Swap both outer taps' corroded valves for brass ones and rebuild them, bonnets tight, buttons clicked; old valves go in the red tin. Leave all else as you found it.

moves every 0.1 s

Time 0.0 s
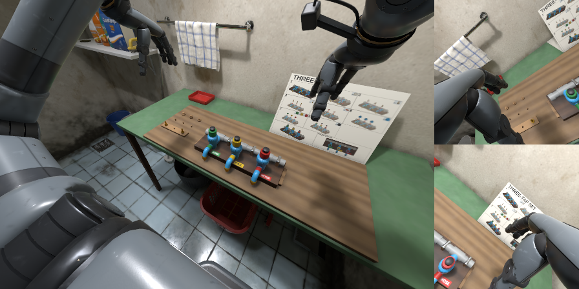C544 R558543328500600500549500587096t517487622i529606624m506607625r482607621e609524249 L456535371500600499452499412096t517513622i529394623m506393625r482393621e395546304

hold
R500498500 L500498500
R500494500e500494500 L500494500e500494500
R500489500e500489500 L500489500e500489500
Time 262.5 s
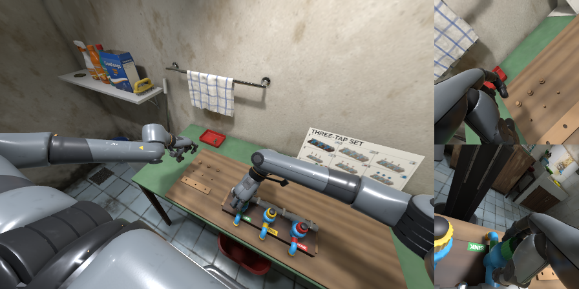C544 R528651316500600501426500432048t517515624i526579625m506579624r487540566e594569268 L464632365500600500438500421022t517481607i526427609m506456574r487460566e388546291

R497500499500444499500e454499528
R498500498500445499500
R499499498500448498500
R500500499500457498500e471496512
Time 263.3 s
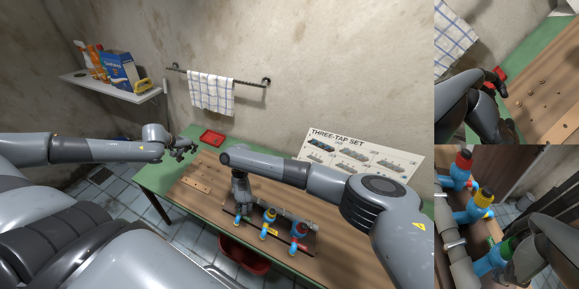C544 R527651316500600500509500400048t517515624i526579625m506579624r487540566e573568279 L464632365500600500438500421022t517481607i526427609m506456574r487460566e388546291

hold
R500500500500501500500t500501500i500498500
R500500500500502500500t500505500i499494500m500496501
R501500500500504500500
R501500500500507500500t500505500i499494500m500495500
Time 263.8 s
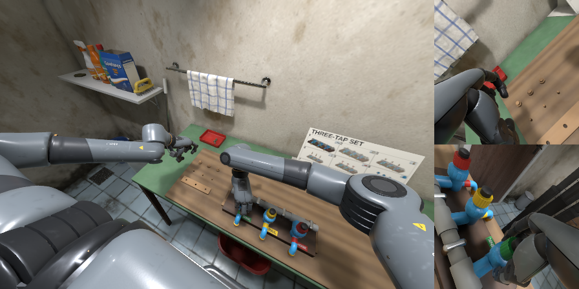C544 R528651316500600500506500400042t517518624i526575625m506577625r487540566e574568279 L464632365500600500438500421022t517481607i526427609m506456574r487460566e388546291

R500500500500513500500t500504500i500499500m500494500
R500500500500520500500i500496499m500498499
R500500500500531500500t501510498i499493498m500496498r500501498e519500493
R501500501500541501500t502517497i499489498m500494498r500500497
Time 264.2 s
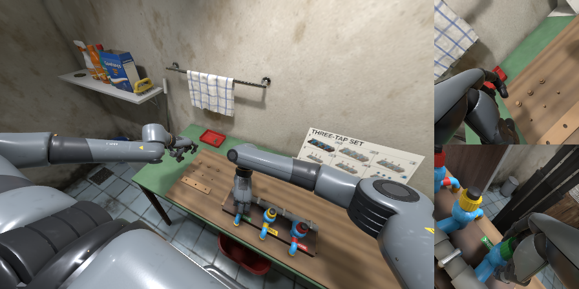C544 R527651316501600500475500403038t516519624i526574625m506573624r487540566e579568277 L464632365500600500438500421022t517481607i526427609m506456574r487460566e388546291

R501499501500547501500t502514497i499491499m500495499
R501499501500549501500t502515497i499490498m500494499r500500497e538501478
R501499500500549501500t502517496i499489498m500493498r500500497
R502499500500548501500t502518496i499488498r500500497e537494474
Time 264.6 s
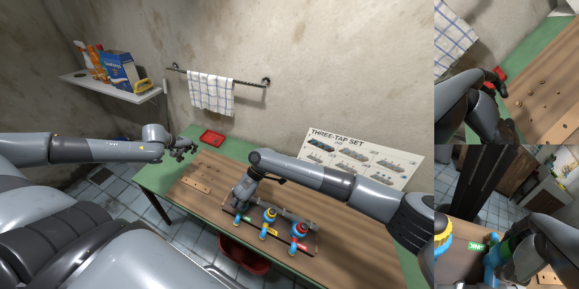C544 R527651316501600500418501443036t516521623i526574625m506572624r487540562e594569268 L464632365500600500438500421022t517481607i526427609m506456574r487460566e388546291

R502499500500549501500r500500497
R501499500500547501500e529483477
R501499500501541501500t503517496i499488497r500501497
R501499500501534501500
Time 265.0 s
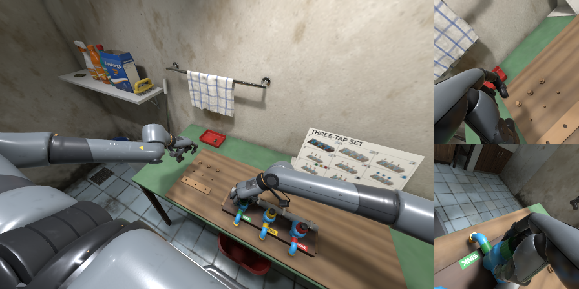C544 R528652316501600499400501508036t516521623i526574625m506572624r487541559e606563259 L464632365500600500438500421022t517481607i526427609m506456574r487460566e388546292

R501499500501530501500
R500499499500528501500r500501499
R499499498500528501500e513523477
R499499498500529501500t502517496r500501499
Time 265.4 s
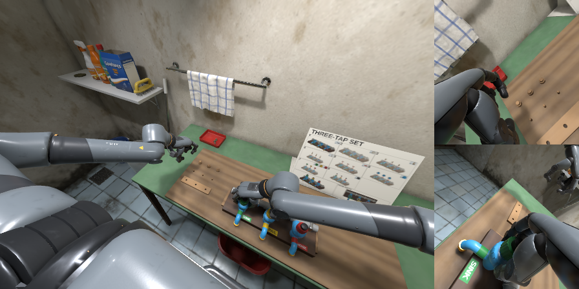C544 R528652316501600499413501550036t517521623i526574625m506572624r487542557e611563253 L464632365500600500438500421022t517481607i526427609m506456574r487460566e388546291

R500499498500533500500i499489498m500494498r500501499
R500500498500541500500t503518496
R499500498501547500500i499488498m500493498e486564467
R500500498501549500500
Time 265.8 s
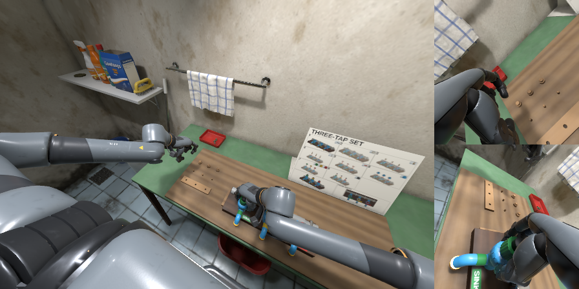C544 R528651316500600499455501589036t516521623i526574625m506572624r486543556e610587240 L464632365500600500438500421022t517481607i526427609m506456574r487460566e388546291

R500500499500549500500
R499500499500546500500e468538499
R499500499500542500500
R499501500500537499500
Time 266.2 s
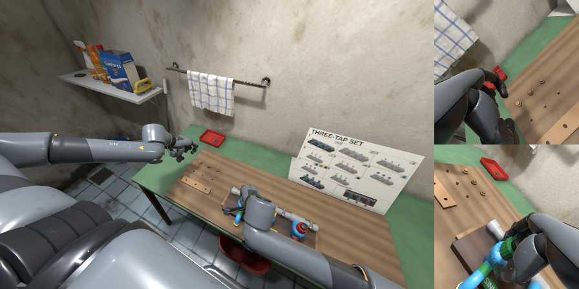C544 R528651315499600500521500598036t516521623i526574625m506572624r486543556e597604237 L464632365500600500438500421022t517481607i526427609m506456574r487460566e388546291

R499501500500533499500e468520508
R499501500500530499500
R500501500499529499500
R500501500499528500500
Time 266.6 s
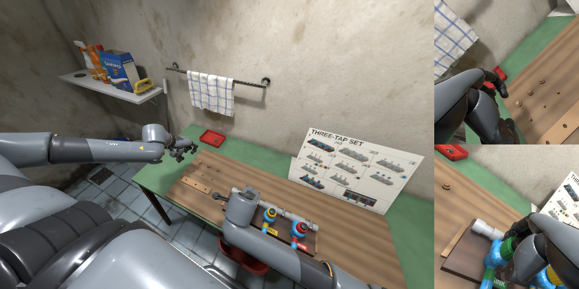C544 R528651316500600501563500578036t516520623i526573625m506572624r486543556e584612240 L464632365500600500438500421022t517481607i526427609m506456574r487460566e388546292

R500501500499523500500
R500501500499512499500
hold
hold
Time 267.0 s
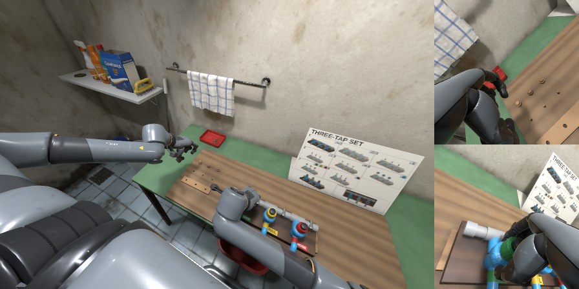C544 R528651315500600501578500563036t516520623i526573625m506572624r486543556e577615241 L464632365500600500438500421022t517481607i526427609m506456574r487460566e388546292

R500501500499499500500t504515497i499491498m500495499
R500501500499497500500t501506499i500497499m500498499e505497502
R500501500499493500500t500499500i500501500m500501500
R500501500499486500500i500501500
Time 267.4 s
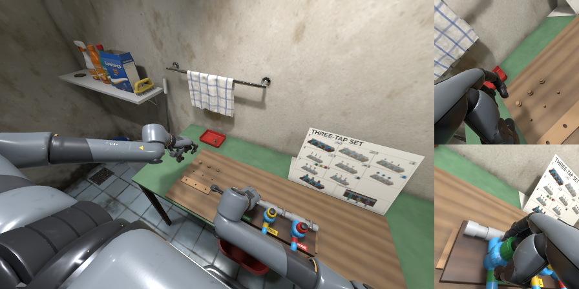C544 R528651315500600500575500567038t516519623i526574625m506572624r486543556e579614241 L464632365500600500438500421022t517481607i526427609m506456574r487460566e388546292

R500500500500474499500t500499500i500502500m500502500
R501500500500463499500t500498500i500502500m500503500e539481493
R501500499500456500500t500496500i500505500m500505500r500500501
R501499499499451500500t500496500i500503500r500499505e546468492
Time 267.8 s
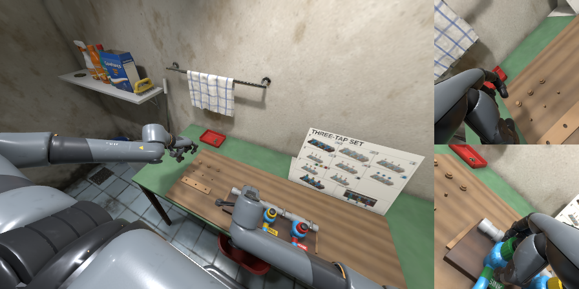C544 R528651316501600500533500594044t516516623i526577625m506576624r486543556e593607238 L464632365500600500438500421022t517481607i526427609m506456574r487460566e388546291

R501499500499449500500m500503500r500497506
R501499501500449501500t500499500r500498507e537459499
R500500500500450501500r500499505
R500499501500451501500r500500504
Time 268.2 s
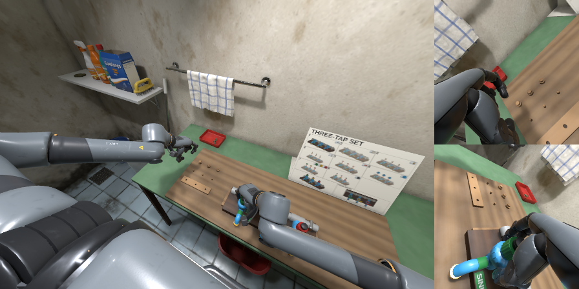C544 R528651315501600500459500591049t516514623i526579625m506579624r487540564e609589239 L464632365500600500438500421022t517481607i526427609m506456574r487460566e388546291

R500499501500454501500t501501500
R500498502500458501500e505440534
R501498502500471500500r500500501
R501499502500488500500
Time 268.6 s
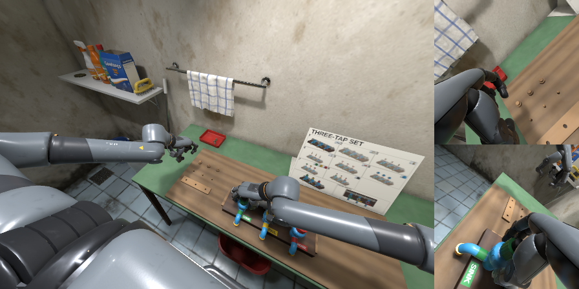C544 R528651316500600501415500553048t517514623i526579625m506579624r487540566e612568250 L464632365500600500438500421022t517481607i526427609m506456574r487460566e388546291

hold
hold
hold
hold
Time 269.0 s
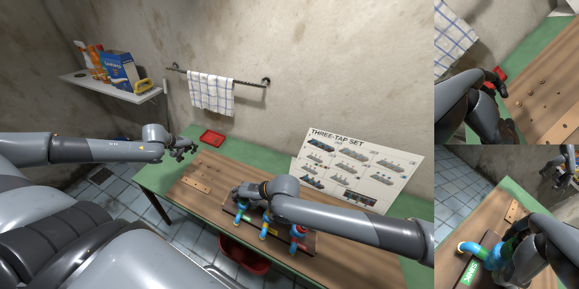C544 R528651316500600500414500552048t517515623i526579625m506579624r487540567e611567251 L464632365500600500438500421022t517481607i526427609m506456574r487460566e388546292

Rt500503500i500496500m500497500
R500499500500502500500t500505500i500495500m500496500
R500499500500505500500i500495500m500496500
R501500499500507500500t500504500i500498500m500496500
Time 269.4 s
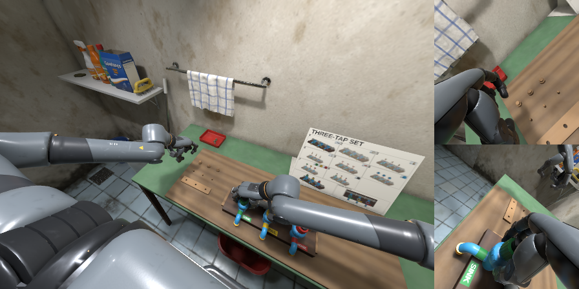C544 R528651316500600500416500555041t517518623i526576625m506575624r487540567e612568250 L464632365500600500438500421022t517481607i526427609m506456574r487460566e388546291

R501501499500512500500t500499500i500500499m500496500
R501501499499519500500t500502500i500497499m500499500
R500501498499531500500t501510498i499493499m500497499r500500498
R500501498500541500500t501518497i499489499m500493498r500500497e490549475
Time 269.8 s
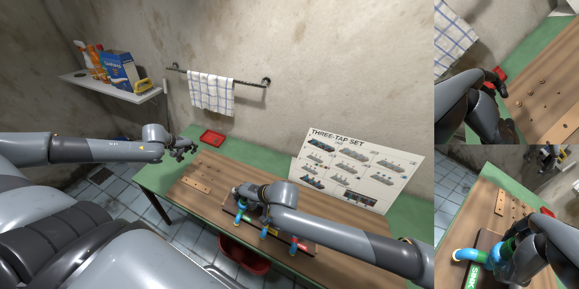C544 R528651316500600499436501577038t517520623i526575624m506573624r487540566e612580243 L464632365500600500438500421022t517481607i526427609m506456574r487460566e388546291

R500501498501547500500t502518496
R500501499501548500500t502518496i499488498m500491498r500500497
R500501499500546500500r500500497e470538497
R500502499500543500500
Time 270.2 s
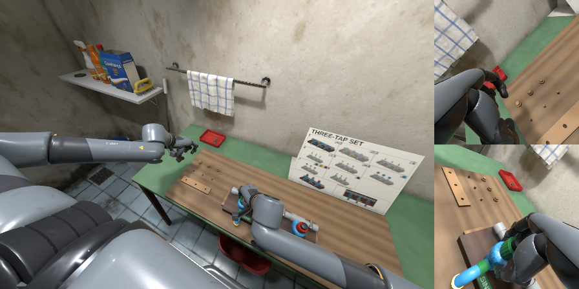C544 R528651316499600500500500600036t516521623i526574625m506572624r487540562e602599237 L464632365500600500438500421022t517481607i526427609m506456574r487460566e388546292

R500502499500539499500r500500497
R500502499499535499500e468522509
R500502499499531499500
R500502499499528499500t503518496r500501498
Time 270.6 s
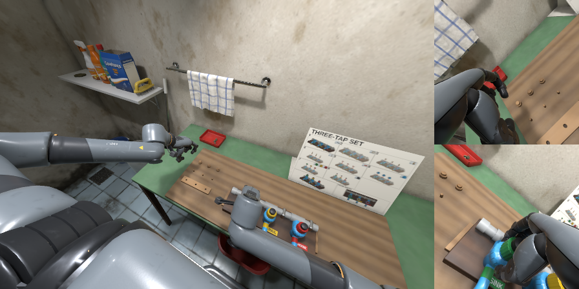C544 R528651315500600500551500586036t516521623i526574625m506572624r487540559e589609240 L464632365500600500438500421022t517481607i526427609m506456574r487460566e388546291

R500502500499528500500
R500502500499526500500
R500502499500516499500t503519496r500501498
hold
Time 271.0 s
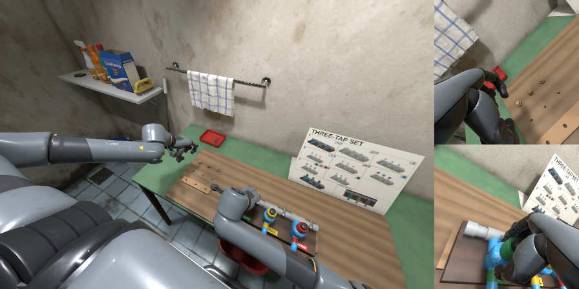C544 R528651315500600501577500563036t516521623i526574625m506572624r487542558e578614241 L464632365500600500438500421022t517481607i526427609m506456574r487460566e388546291

hold
R500502500499499500500t502514497i499492498m500494498
R500502500499497500500t501505500i500497500m500498500
R500502500499492500500t500499500i500501500m500501500r500500501e510495500
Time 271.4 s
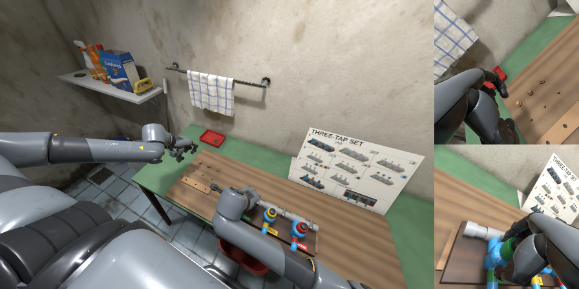C544 R528651315500600500577500563036t516520623i526574624m506572624r486542556e577614241 L464632365500600500438500421022t517481607i526427609m506456574r487460566e388546291

R500502500499486500500t500499500i500502500m500502500
R500502500500474500500t500499500i500502500m500502500
R500500500500463500500t500498500i500502500m500503500e540481493
R501499500500455500500t500496500i500504500m500505500r500499501
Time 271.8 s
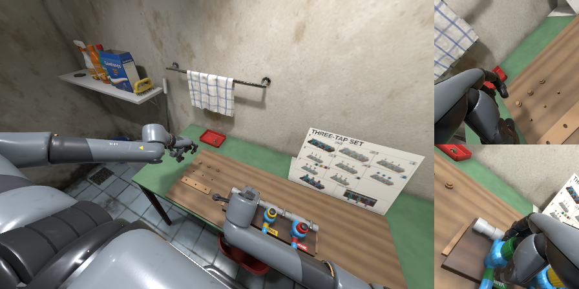C544 R528651315501600500550500587041t516518624i526576625m506574624r487542557e589609240 L464632365500600500438500421022t517481607i526427609m506456574r487460566e388546291

R501499500500450500500t500496500r500499505
R500499500500449500500i500502500m500503500r500499505e542462494
R500499501500449501500t500499500r500499506
R500498501500448501500r500499505
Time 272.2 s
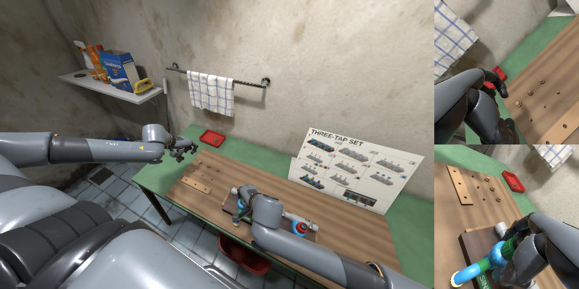C544 R528652316501600500478501598048t516514623i527579625m506579624r487541563e605594238 L464632365500600500438500421022t517481607i526427609m506456574r487460566e388546292

R500498501500449501500
R500498501500454501500r500500502
R499498502500459501500e505439535
R500498502500471501500
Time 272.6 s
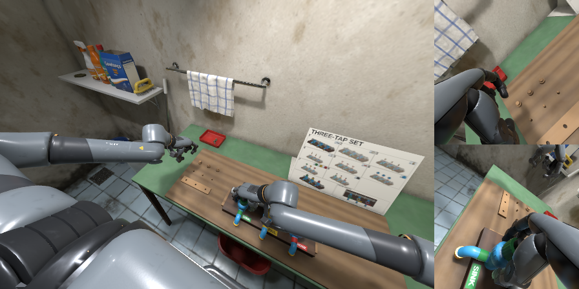C544 R528652315501600500421501561049t516514623i527579625m506579624r487540566e612572248 L464632365500600500438500421022t517481607i526427609m506456574r487460566e388546292

R501498502500487501500
R500499500
hold
hold
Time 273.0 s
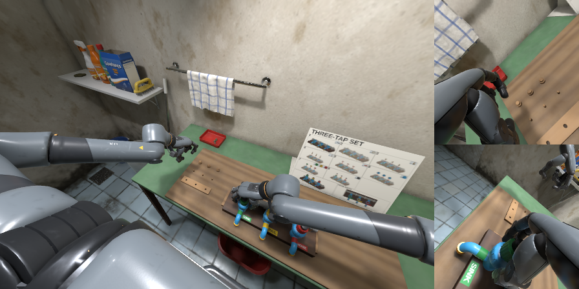C544 R528651316500600500414500551049t516514623i527579625m506579624r487540566e611566252 L464632365500600500438500421022t517481607i526427609m506456574r487460566e388545291

hold
R500500500500501500500t500504500i500497500m500497500
R500500500500502500500t500505500i500495500m500495500
R500500500500504500500t500505500
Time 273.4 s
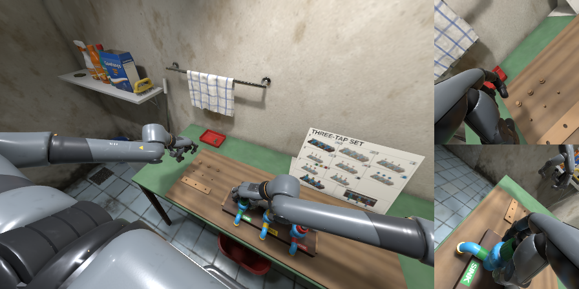C544 R528651316500600500415500553043t516517624i526577625m506576624r487540566e612566251 L464632365500600500438500421022t517481607i526427609m506456574r487460566e388545291

R500500499500507500500t500504500i500495500m500495500
R500500499500513500500t501500500i500499500m500501500
R500500499500519500500t501507499i500496499m500498499r500500499
R501501498500530500500t502514497i499493498m500494498r500500497
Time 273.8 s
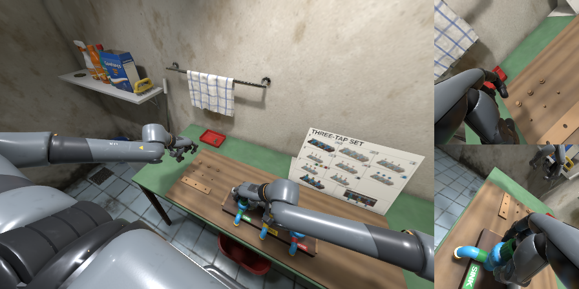C544 R528651316500600500426500568039t517519623i526575625m506574624r487540566e612574246 L464632365500600500438500421022t517481607i526427609m506456574r487460566e388545291

R501501499500541500500t502519496i499490498m500492498
R500501499500547500500r500500497e482550480
R500501499500549500500t504518497i499489499m500490498r500500497
R499501499500547500500m500491498
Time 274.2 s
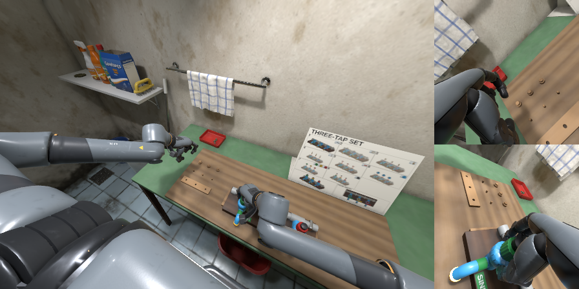C544 R528651316499600500483500599035t512522623i526575624m506571624r487540562e605595238 L464632365500600500438500421022t517481607i526427609m506456574r487460566e388545292

R499501499500542499500t508517497i499488498r500500497e469532503
R496501498500529499500t510517497m500495499
R499500500500495500500t511514497i499491498m500499499r500501497
Rt512514497i499489498
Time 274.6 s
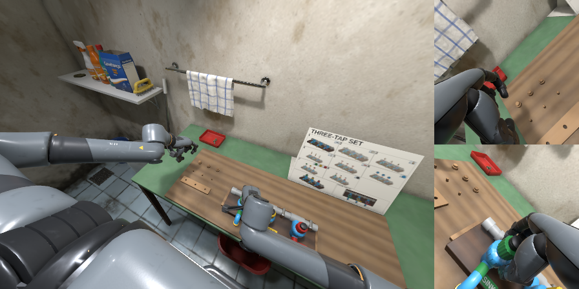C544 R530651316500600500517500599030t512524623i526574625m506566623r487541559e599602237 L464632365500600500438500421022t517481607i526427609m506456574r487460566e388545291

Ri499489498m500499500r500501498
hold
hold
R499500500500500500500t507512498i499490498r500501499
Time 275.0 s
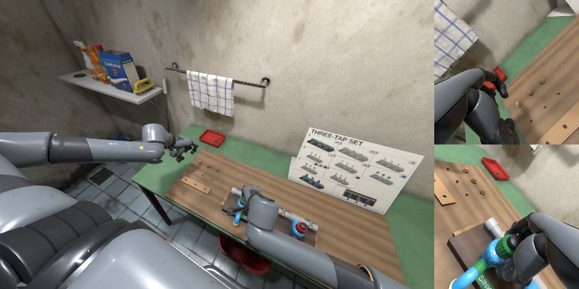C544 R530651316500600500511500599030t515523623i526574625m506565623r487542557e600601237 L464632365500600500438500421022t517481607i526427609m506456574r487460566e388545292

hold
hold
hold
R500500500500500500500
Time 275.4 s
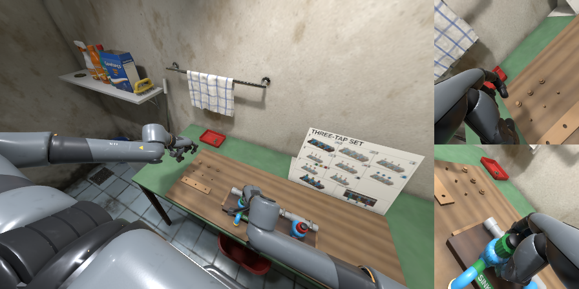C544 R531651316500600500512500599029t516524623i526574625m506565623r486542556e601601236 L464632365500600500438500421022t517481607i526427609m506456574r487460566e388545292

hold
Rt505515497i499487498m500497500
Rt504515497
hold
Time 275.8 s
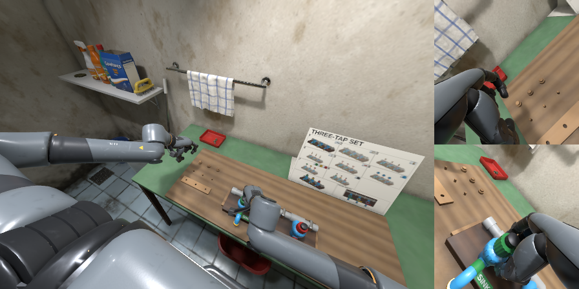C544 R531651315500600500513500599027t518524623i526573625m506563623r486542556e601601236 L464632365500600500438500421022t517481607i526427609m506456574r487460566e388545292

R496500501t502507499i499494499m500500499
R493500501500498500500t500500499i500500499m500502500
R492500501t500499500i500501500m500503501
Rt501499500i500502500m500504501
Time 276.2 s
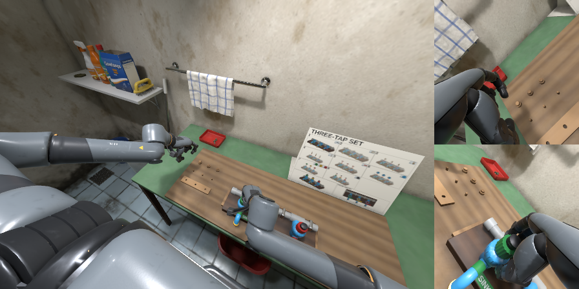C544 R530651316500600500512500599032t515521623i526575625m506565623r486542556e600601236 L464632365500600500438500421022t517481607i526427609m506456574r487460566e388545291

R492500500499497501500t502499500i500502500m500504500
R489501500500493501500t503499500i500503500m500504500
R490501500500489500500t502495500i501506500m500511501r500499504
R492500499500484500500t502495500i500504500m500512501r500498506
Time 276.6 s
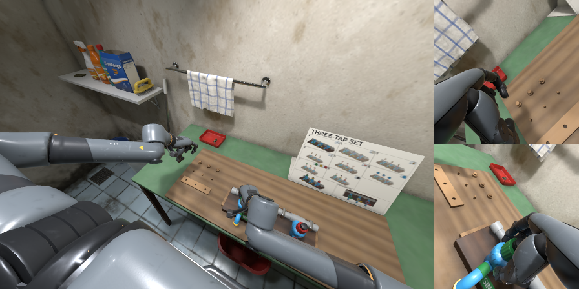C544 R527651316500600500500500600044t517517623i527580625m506574624r487542558e600601237 L464632365500600500438500421022t517481607i526427609m506456574r487460566e388545291

R496500499500481500500t501495500i500501500m500510501r500498507
R499500500500481500500t500498500m500504500r500499506
R501499501500481500500t499500500m500499500r500500504
R502499501500481500500i500499500e513481504
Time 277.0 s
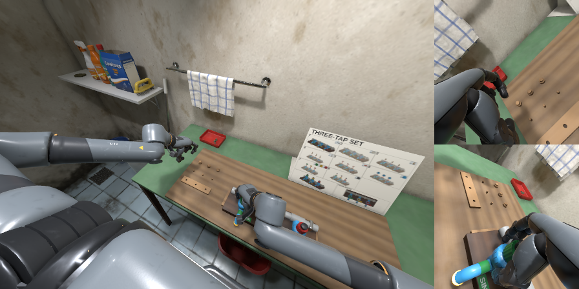C544 R527651316500600500472500596049t517514623i527580625m506580624r487540566e605595238 L464632365500600500438500421022t517481607i526427609m506456574r487460566e388545291

R501499500500486501500r500500501
R500500500500494501500r500500501
hold
R500500500500500500500
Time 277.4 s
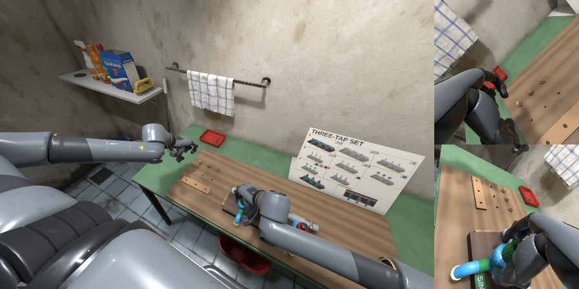C544 R527651316499600500463500593048t517514623i526579625m506579624r487540567e608591238 L464632365500600500438500421022t517481607i526427609m506456574r487460566e388545291

hold
R500500500t500505500i500495500m500495500
hold
Ri500495500
R500500500500501500500t500499500i500495500m500496500
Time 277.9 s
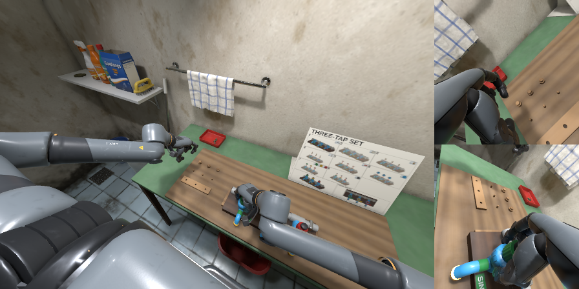C544 R527651316499600500463500593041t517517623i526575625m506574624r487540567e608591239 L464632365500600500438500421022t517481607i526427609m506456574r487460566e388545291

R500500500t500503500i500498500m500499500
R500500500500501500500t501509499i500497499m500497499r500500498
R500500500500503500500t501518497i500494498m500494498r500500497
R500500500500505500500i500493498
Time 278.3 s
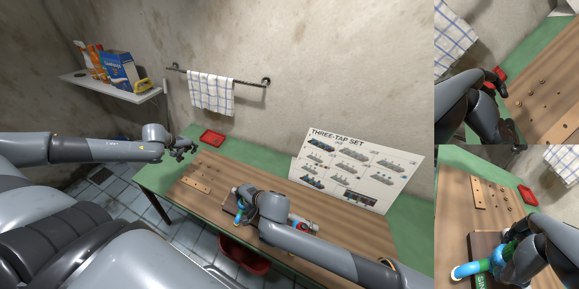C544 R527651316499600500466500594038t517518623i526572624m506573624r487540565e607592238 L464632365500600500438500421022t517481607i526427609m506456574r487460566e388545291

R500500500500508500500t502518497i499492499m500492498r500500497
R500500500500511500500t502518497i499491499m500491498r500500497
R500500500500514500500t503519496
R501500500500517500500t505519496r500500497e490512500
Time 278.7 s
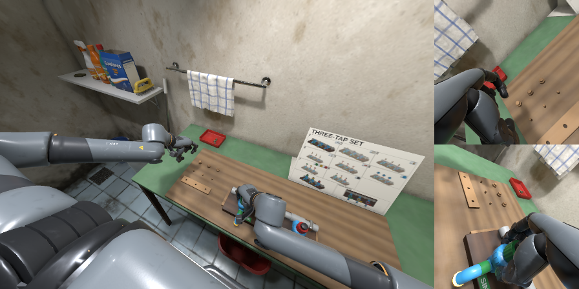C544 R527651316499600500481500598036t513520623i526571625m506573624r487540562e605596237 L464632365500600500438500421022t517481607i526427609m506456574r487460566e388545291

R501500500500516500500m500490497
R501500500500499500500
R501500500t507519496r500501498
hold
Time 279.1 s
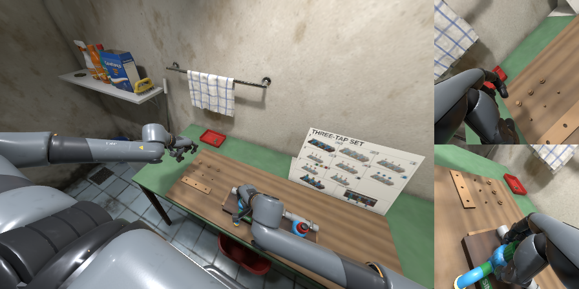C544 R527651316499600500486500599036t515520623i526570625m506573624r487540559e604597237 L464632365500600500438500421022t517481607i526427609m506456574r487460566e388545291

hold
Rt505519496m500489497r500501498
Rt505517496i499493498m500490497
Rt502508499i500497499m500496499r500501500
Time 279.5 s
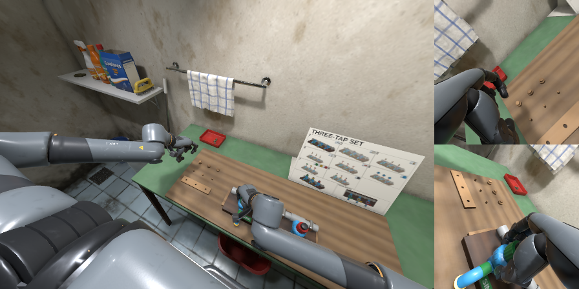C544 R526651316499600500485500599036t515520623i526570624m506574624r486542557e604597237 L464632365500600500438500421022t517481607i526427609m506456574r487460566e388545291

Rt500499500i500501500m500501500r500499501
hold
Rt500498500i500502500m500502500
R500491500t500498500i500502500m500502500
R500478499t500496500i500504500m500504500
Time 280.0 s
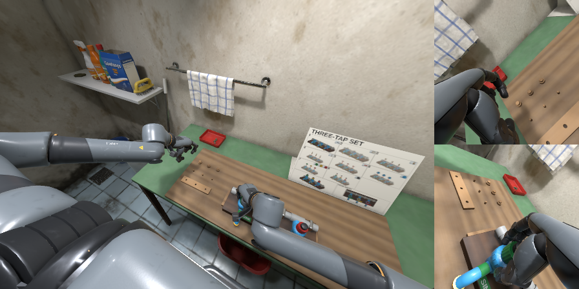C544 R526648316499600500486500599042t515517623i526573625m506576625r487541558e604597238 L464632365500600500438500421022t517481607i526427609m506456574r487460566e388545291

R501463499t501492500i501511500m500509500r500499504
R504453498500500499500t501487500i501515500m500513500r500499505
R517457493500502499500i501513500r500499506
R534470488500505499500t501494500r500500505e523478481
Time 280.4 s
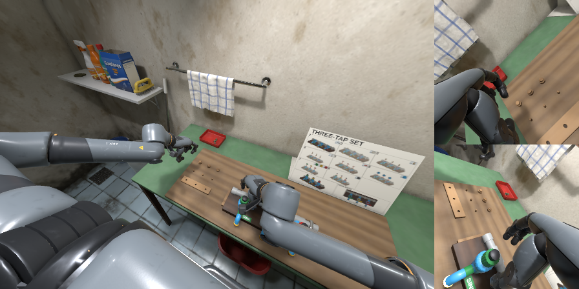C544 R530632314500600501487499599066t516506623i527587625m506588625r487540563e609590238 L464632365500600500438500421022t517481607i526427609m506456574r487460566e388545291

R546483484499506500500t501498500r500500504
R551490483500506500500
R552493482500506500500
R552495482499506499500
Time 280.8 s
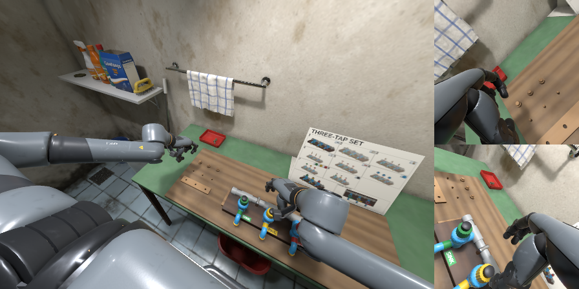C544 R553627306500600500498500600070t517504623i527590625m506590624r487540566e619581221 L464632365500600500438500421022t517481607i526427609m506456574r487460566e388545291

R547495484499506499500e514470458
R540496487500505500500e508476463
R536496489500505500500e498502461
R541496487500505500500e488522455
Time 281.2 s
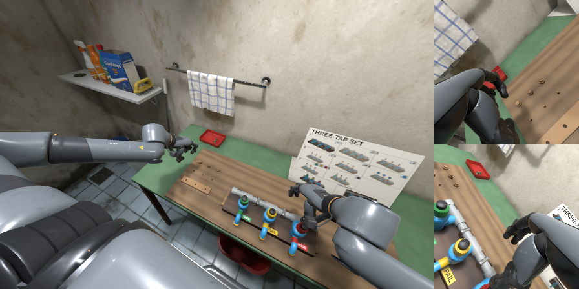C544 R571625300500600500505500600070t517504623i527590625m506590624r487540566e622573203 L464632365500600500438500421022t517481607i526427609m506456574r487460566e388545291

R548496484500506500500e488512453
R551496482500506499500e495484459
R550494483500506499500
R541495487500505499500
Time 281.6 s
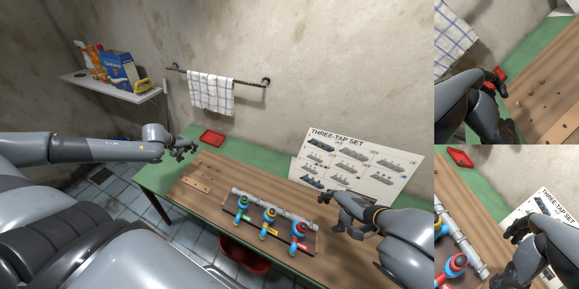C544 R592622293500600500514500599070t517504623i527590625m506590624r487540566e619569185 L464632365500600500438500421022t517481607i526427609m506456574r487460566e388545292

R528497491500504499500
R516498495
hold
hold
